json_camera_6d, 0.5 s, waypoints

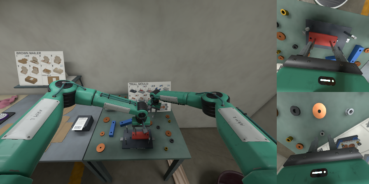R 137 188 851, 1 80 60, -92 -23 33, 34. L 16 266 641, -1 80 60, -100 0 -1, 76. Base. Camera 717, 0 -81 -59
{"right": {"position": [0.137, 0.188, 0.851], "rotation": [-0.400, 0.549, -0.734, -0.916, -0.232, 0.326], "gripper": 0.034}, "left": {"position": [0.016, 0.266, 0.641], "rotation": [0.010, 0.596, -0.803, -1.000, 0.001, -0.012], "gripper": 0.076}, "base": [0.000, 0.000, 0.000]}

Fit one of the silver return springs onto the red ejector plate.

{"right": {"position": [0.136, 0.188, 0.850], "rotation": [-0.400, 0.549, -0.734, -0.916, -0.231, 0.327], "gripper": 0.034}, "left": {"position": [0.013, 0.264, 0.640], "rotation": [0.011, 0.595, -0.803, -1.000, 0.002, -0.012], "gripper": 0.066}, "base": [0.000, 0.000, 0.000]}
